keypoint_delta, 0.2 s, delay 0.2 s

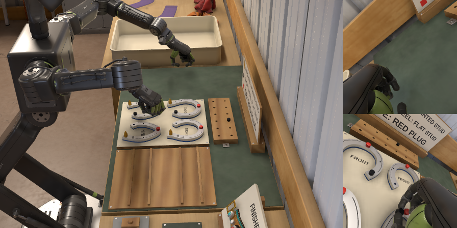R -108 1024 1587, 1 100 0, 97 -1 -25, 3, tips 19 33 107, 18 57 109, 7 45 63, -10 43 56, -22 42 51. L 14 1034 2006, 0 100 -2, -100 0 -1, 13, tips 17 -27 106, 17 -67 108, 6 -43 74, -10 -40 66, -21 -39 59. Base. Camera 1076, -2 54 84, 100 4 0

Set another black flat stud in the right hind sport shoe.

R427514497502499499494500501t501516490i504483488m500500500r500500500l501499500 L500499500505501500496501500t500500500i500500500m500500500r500500499l500500500 B500500500
